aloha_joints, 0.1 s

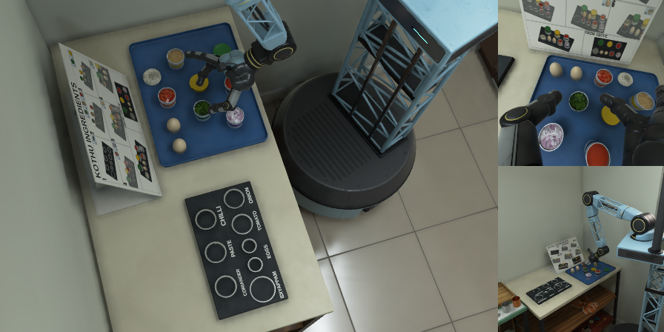R joints 17 71 -1 132 -1 -69 85, 571 -170 130, 68 -21 -71, -23 -97 7, 68, tips 0 -47 176, 30 125 156, 0 45 178, -30 125 156. Torso joints 826. Camera 1029 518 1702, -25 -26 -93, -81 59 6
[0.301, 1.244, -0.024, 2.309, -0.020, -1.200, 1.486, 0.45, 0.000, -0.047, 0.176, 0.030, 0.125, 0.156, 0.000, 0.045, 0.178, -0.030, 0.125, 0.156, 0.826]

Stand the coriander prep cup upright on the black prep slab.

[0.302, 1.256, -0.023, 2.296, -0.021, -1.198, 1.485, 0.45, 0.000, -0.047, 0.177, 0.030, 0.123, 0.158, 0.000, 0.045, 0.178, -0.030, 0.123, 0.158, 0.826]
